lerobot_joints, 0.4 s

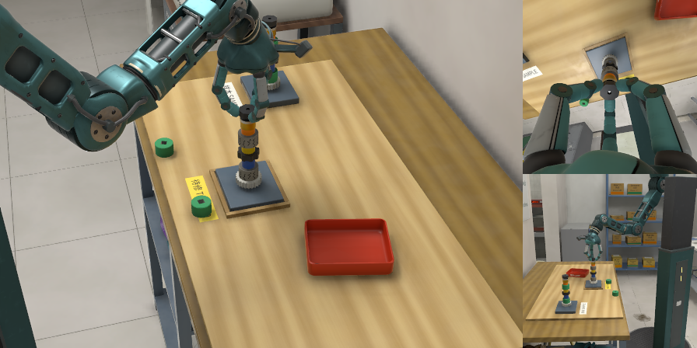R joints -87 29 85 8 -75 169, 89 519 192, 0 0 -100, 16 -99 0, 23, tips 0 -21 151, 17 10 151, -18 10 152. Torso joints 817. Base. Camera 878 -333 962, -52 59 -62, 75 67 0
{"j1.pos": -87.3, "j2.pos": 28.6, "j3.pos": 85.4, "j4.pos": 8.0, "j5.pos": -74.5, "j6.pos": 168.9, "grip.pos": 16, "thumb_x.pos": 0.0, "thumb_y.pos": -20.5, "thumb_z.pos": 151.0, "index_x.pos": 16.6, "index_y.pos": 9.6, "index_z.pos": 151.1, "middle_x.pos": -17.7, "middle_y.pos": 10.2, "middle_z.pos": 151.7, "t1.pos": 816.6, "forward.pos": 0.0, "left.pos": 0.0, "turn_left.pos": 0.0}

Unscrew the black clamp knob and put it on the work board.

{"j1.pos": -86.6, "j2.pos": 28.8, "j3.pos": 85.2, "j4.pos": 11.7, "j5.pos": -75.4, "j6.pos": 163.7, "grip.pos": 6, "thumb_x.pos": 0.0, "thumb_y.pos": 9.7, "thumb_z.pos": 132.4, "index_x.pos": -18.5, "index_y.pos": -10.5, "index_z.pos": 122.1, "middle_x.pos": 19.8, "middle_y.pos": -11.5, "middle_z.pos": 120.3, "t1.pos": 816.6, "forward.pos": -0.1, "left.pos": 0.0, "turn_left.pos": 0.0}
